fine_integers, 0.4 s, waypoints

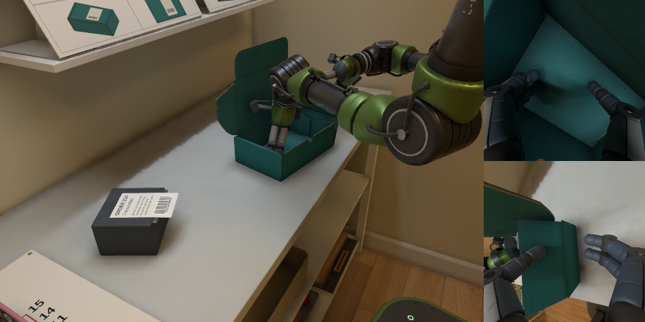R 541 -135 878, 49 57 -66, -1 -75 -66, 56, tips 0 -37 135, 12 36 136, -12 36 136. L 532 56 801, 14 11 -98, 53 -85 -2, 72, tips 0 45 146, 12 -44 147, -12 -44 146. Base. Camera -5 747 1289, 59 -62 -51, -74 -67 -4
54103,-13521,87792,-23584,2468,-6179,5564,0,-3688,13482,1151,3595,13616,-1152,3577,13604,53167,5565,80065,-29477,-8369,-2510,7237,0,4539,14563,1151,-4433,14658,-1151,-4381,14612,0,0,0

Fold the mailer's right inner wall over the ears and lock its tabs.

54422,-7534,86238,-24603,2712,-8304,5486,0,-3496,13233,1151,3398,13365,-1151,3382,13349,52929,5825,79020,-29411,-8313,-2463,8130,0,5046,14531,1152,-4444,14683,-1151,-5159,14672,-2,-1,-1
